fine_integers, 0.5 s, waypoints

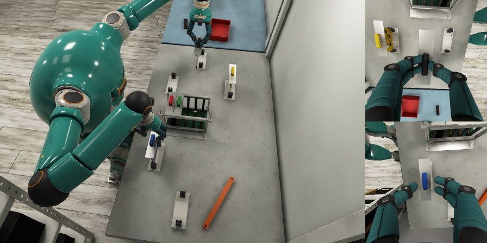R 367 -246 175, 0 20 -98, 100 3 1, 34, tips 0 -26 146, 12 25 147, -12 25 146. L 471 211 241, 0 -16 -99, -100 -3 0, 6, tips 0 10 144, 12 -13 146, -12 -13 146. Base. Camera 552 -678 921, -9 56 -83, 99 17 0
36687,-24624,17458,-20778,-21512,-2216,3364,0,-2568,14560,1152,2498,14655,-1151,2515,14650,47054,21124,24081,21699,-21040,1770,638,0,1014,14442,1152,-1323,14592,-1152,-1345,14575,0,0,0

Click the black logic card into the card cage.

36343,-24680,16139,-20800,-21641,-1768,3460,0,-2593,14567,1151,2598,14676,-1151,2629,14672,46683,9257,26959,21665,-21010,1815,0,0,-1973,12550,1152,1093,13330,-1151,1118,13350,-25,17,0
